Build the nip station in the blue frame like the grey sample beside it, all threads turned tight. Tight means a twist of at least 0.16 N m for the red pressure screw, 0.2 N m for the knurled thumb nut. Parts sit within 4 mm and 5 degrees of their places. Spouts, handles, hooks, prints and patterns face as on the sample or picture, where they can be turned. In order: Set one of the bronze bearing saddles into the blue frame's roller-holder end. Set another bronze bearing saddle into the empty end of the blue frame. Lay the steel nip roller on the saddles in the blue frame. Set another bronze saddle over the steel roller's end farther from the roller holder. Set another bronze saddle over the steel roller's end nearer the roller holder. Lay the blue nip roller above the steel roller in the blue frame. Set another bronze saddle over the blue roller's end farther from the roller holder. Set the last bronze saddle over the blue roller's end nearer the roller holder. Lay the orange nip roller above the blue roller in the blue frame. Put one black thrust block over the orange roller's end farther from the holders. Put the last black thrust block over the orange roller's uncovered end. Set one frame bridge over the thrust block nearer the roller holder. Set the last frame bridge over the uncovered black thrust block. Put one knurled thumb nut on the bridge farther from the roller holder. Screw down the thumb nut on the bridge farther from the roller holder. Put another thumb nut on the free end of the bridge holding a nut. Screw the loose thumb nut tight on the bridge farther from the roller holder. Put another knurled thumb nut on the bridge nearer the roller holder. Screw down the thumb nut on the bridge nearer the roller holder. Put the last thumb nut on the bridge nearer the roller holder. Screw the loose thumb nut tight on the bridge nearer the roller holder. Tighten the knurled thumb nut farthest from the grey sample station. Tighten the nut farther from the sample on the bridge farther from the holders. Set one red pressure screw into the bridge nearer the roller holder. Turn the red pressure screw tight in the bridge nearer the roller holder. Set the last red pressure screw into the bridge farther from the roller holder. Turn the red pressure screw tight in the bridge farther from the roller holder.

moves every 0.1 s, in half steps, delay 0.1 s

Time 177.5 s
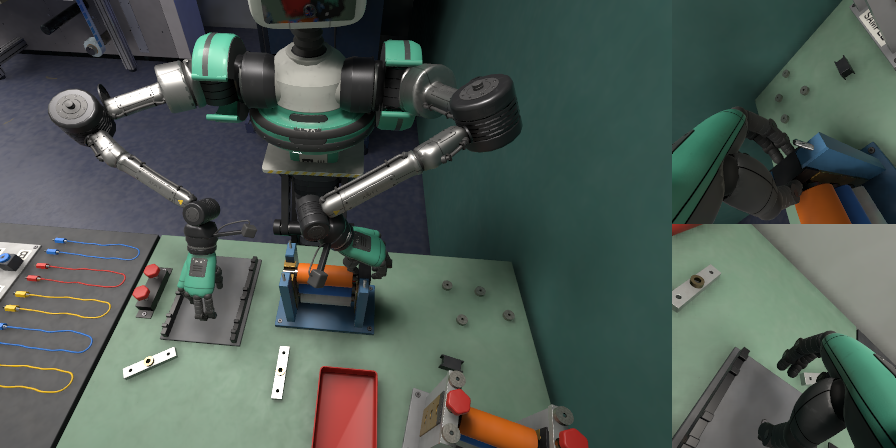C552 R430691342497600500491500400059t515509625i523584626m507584626r490540566l478539560e366616410 L518668347502598518400500508027t515472624i524430626m506430625r490458556l478459551e561585370

Lt499506501m500501500
Lt499507501
L499490502
L499476502t499507501
L501454498t499506501
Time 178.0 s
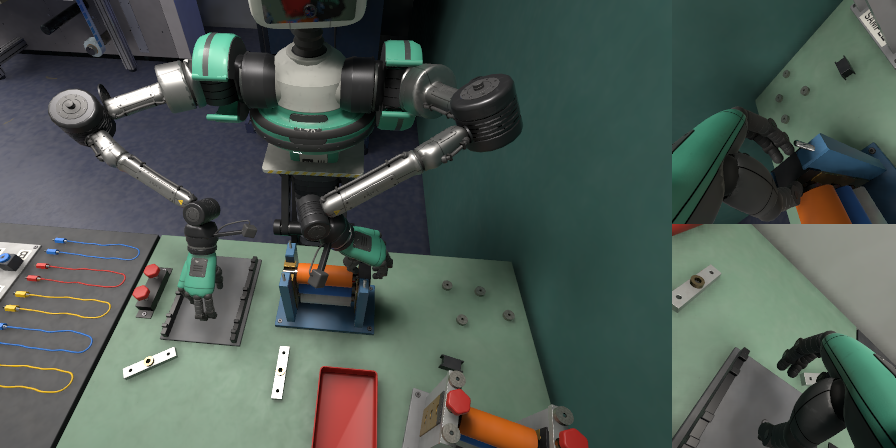C552 R430691342497600500491500400059t515509625i523584626m507584626r490540566l478539560e366616410 L518668347502598518400500508029t515473624i524429626m506430625r490458556l478459551e561584370

L507436492499502502500t500502500i500499500m500498500r500501502l500500502e511464520
L523436467498510506500t501503500i500495500m500494500r500501506l500501503e526462528
L545448439498520509500r500501505l501502506e540478527
L559466429498530509500
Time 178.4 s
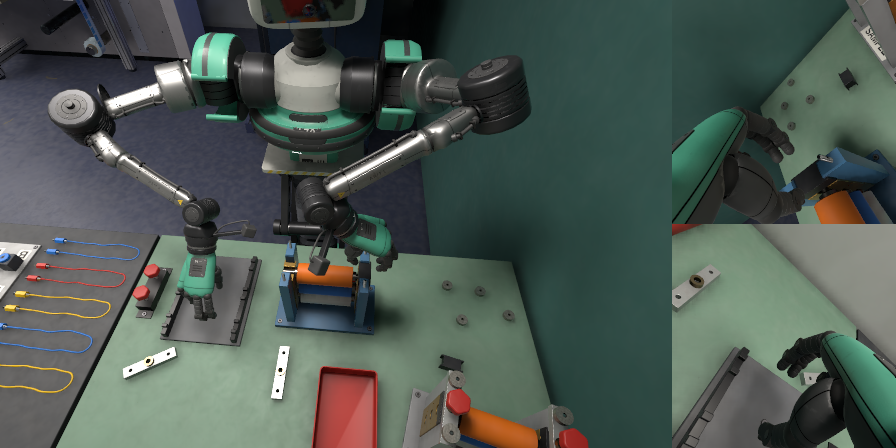C552 R430691342497600500491500400059t515509625i523584626m507584626r490540566l478539560e366616410 L519657345501598517401499510036t514480625i524429626m506429625r490459557l478459552e565578374

L559478435496534507500r500500502l500500503
L553490448493536505500r500500502l500500502
L545498460493536502500r500500502l500500502
L542504470494538500500r500500502
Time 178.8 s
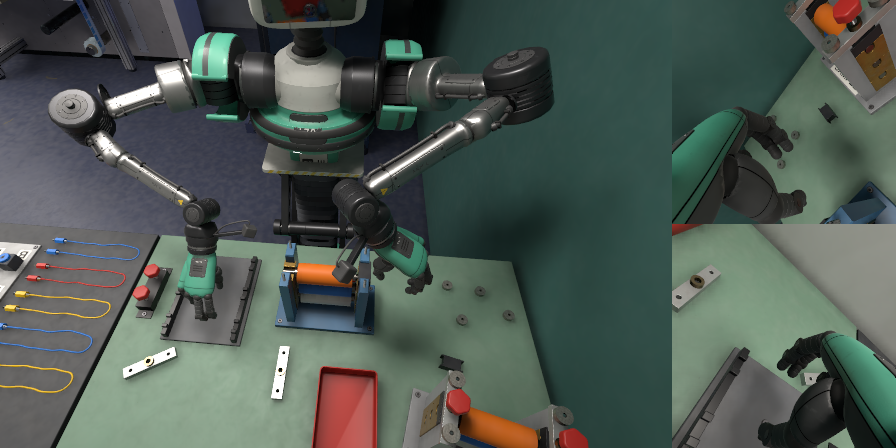C552 R430691342497600500491500400059t515509625i523584626m507584626r490540566l478539560e366616410 L532650330498599515407493535043t515482625i524424626m506424625r490460563l478460558e575578380

L542506476494538500500r500500502
L540508479494536500500r500500502
L538512480494536500500e549524529
L537514485494536500500e553536530
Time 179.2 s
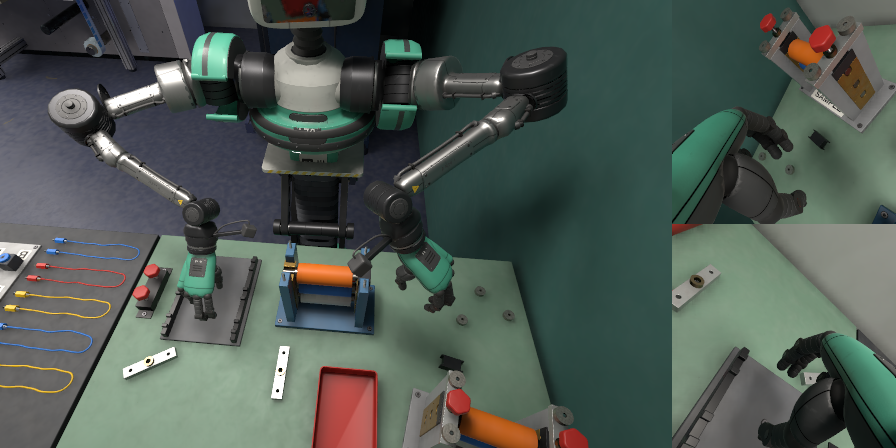C552 R430691342497600500491500400059t515509625i523584626m507584626r490540566l478539560e366616410 L541651324501599512420494560043t515482625i524424626m506424625r490460565l478460559e585581385

L537514487494536500500e555544534
L536514489494536500500e551544536
L535520488496536502500
L535524488496538502500
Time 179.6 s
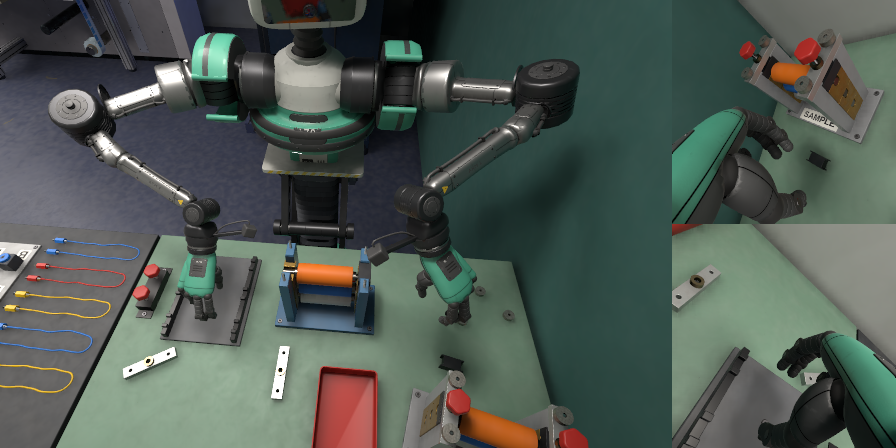C552 R430691342497600500491500400059t515509625i523584626m507584626r490540566l478539560e366616410 L549655321503600508440496580043t515482625i524424626m506424625r490460566l478460559e596590392

L535532488496538502500e540546540
L533538489496536502500
L533542489495536503500
L530550489496536505500
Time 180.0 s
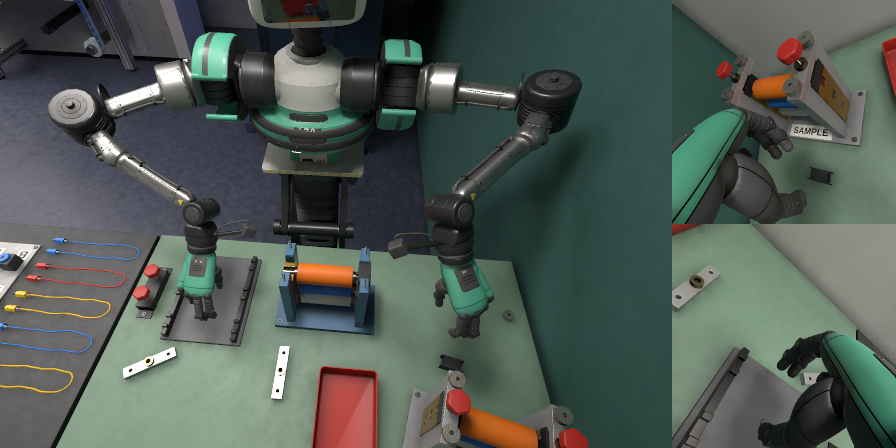C552 R430691342497600500491500400059t515509625i523584626m507584626r490540566l478539560e366616410 L556661318504600504465498594043t515482625i524424626m506424625r490460566l478460559e604598400

L530556489497536503500e521538531
L530562489497536503500
L528568489497536503500
L526574488497536503500
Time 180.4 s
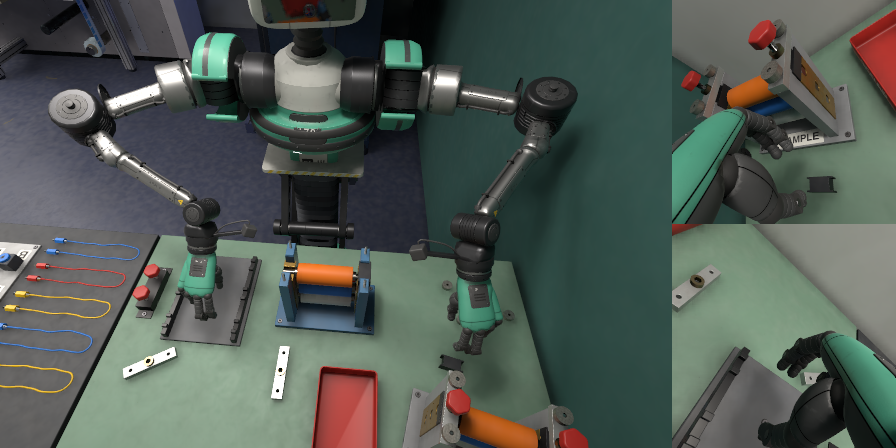C552 R430691342497600500491500400059t515509625i523584626m507584626r490540566l478539560e366616410 L563674315502600501492499600043t515482625i524424626m506424625r490460566l478460559e609606407

L525582490499536502500
L523582491499534502500
L519578493500530503500e492524482
L514560493500522503500e493522486
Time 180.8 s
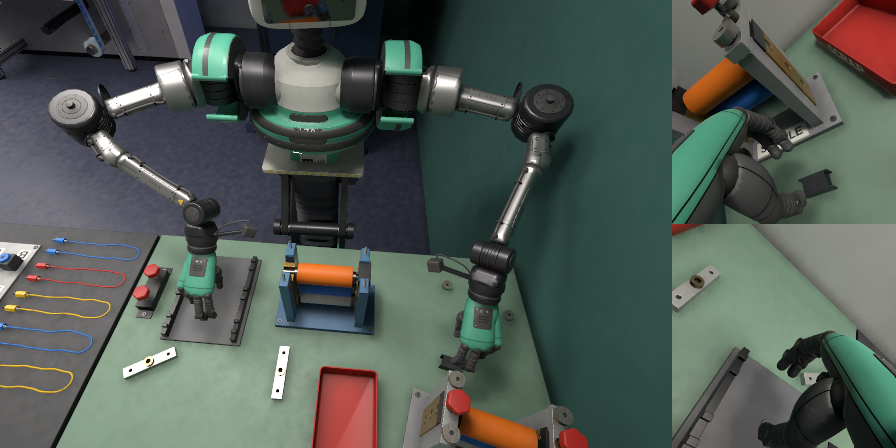C552 R430691342497600500491500400059t515509625i523584626m507584626r490540566l478539560e366616410 L568691313501600500519500598043t515482625i524424626m506424625r490460566l478460559e608610406

L508538497499514502500e495516490
L504516498
L500506500500502500500
hold
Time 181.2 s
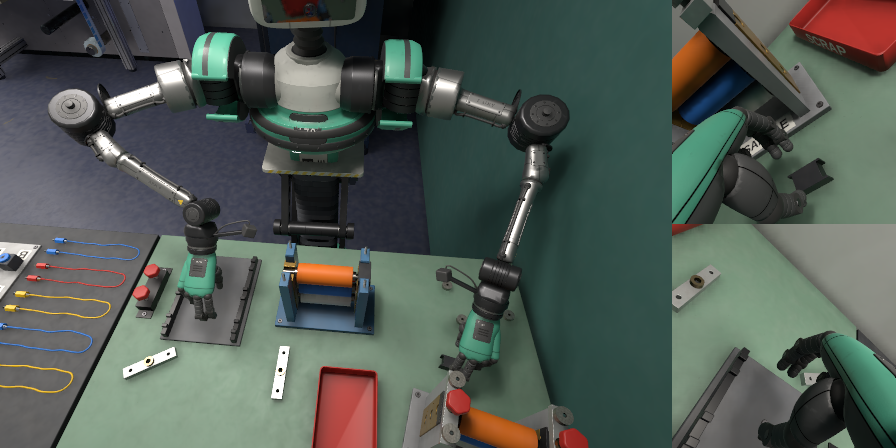C552 R430691342497600500491500400059t515509625i523584626m507584626r490540566l478539560e366616410 L571700312500600500530500595043t515482625i524424626m506424625r490460566l478460559e607613404

hold
L500510500
L499522502
L499536502
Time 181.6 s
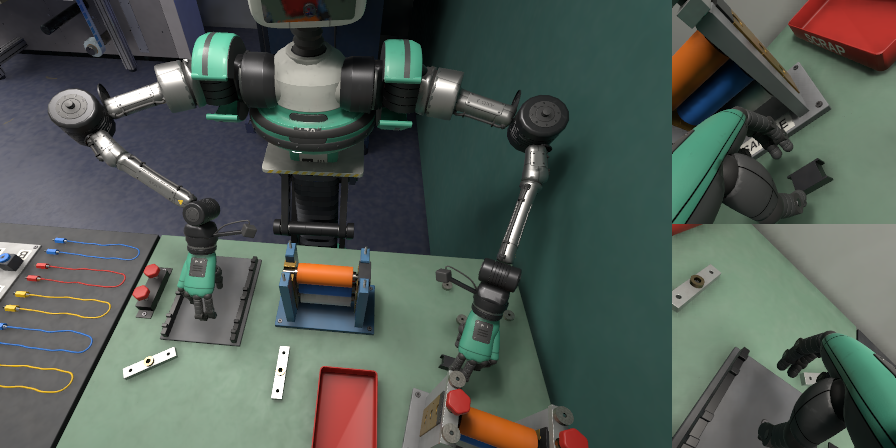C552 R430691342497600500491500400059t515509625i523584626m507584626r490540566l478539560e366616410 L571701312500600500531500595043t515482625i524424626m506424625r490460566l478460559e607613403

L499542502t500497500i500504500m500503500
L502538501t500496499i500502499m500502499
L500526500t500489498i500506499m500505499r500500498l500500499
L500514500498500499500t500498500i500502500m500501500r500500501l500500501
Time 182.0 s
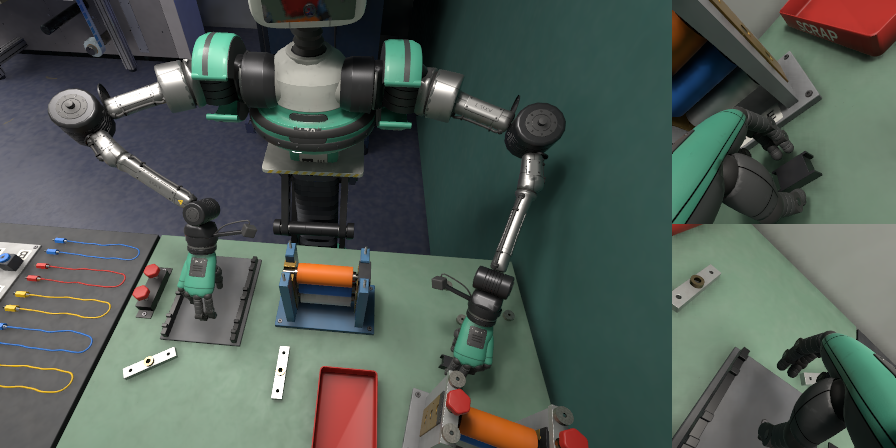C552 R430691342497600500491500400059t515509625i523584626m507584626r490540566l478539560e366616410 L570709312500600500531500595039t515480624i524427625m506426625r490460566l478460559e605616400

Lt500493499i500504500m500504500r500500499l501500499
Lt500504501i500499501m500500501r500500501l501500501
Lt500500501i500502500m500502500
Lt500496501i500505500m500506500
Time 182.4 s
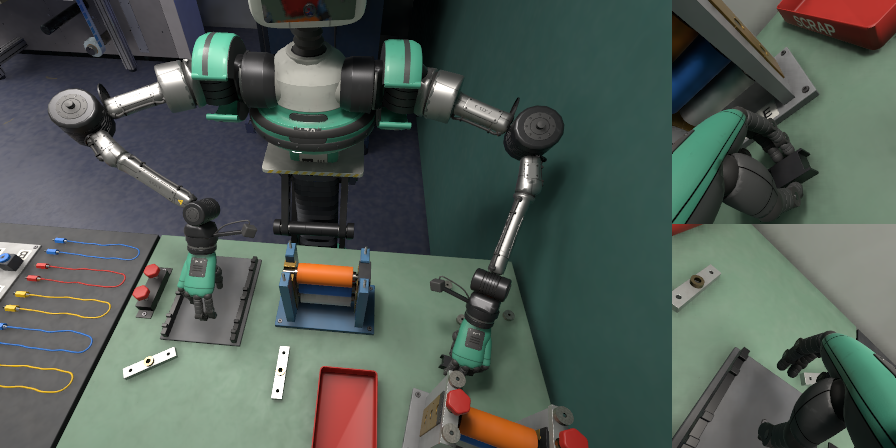C552 R430691342497600500491500400059t515509625i523584626m507584626r490540566l478539560e366616410 L570711312500600500531500595031t515475624i524429626m506429625r490460565l479461559e605617400

Lt500496500m500510500
Lt500494500i500505500m500505500
Lt500496499i500501500m500500499
Lt501487497i499504499m500502498r500500498l500500498
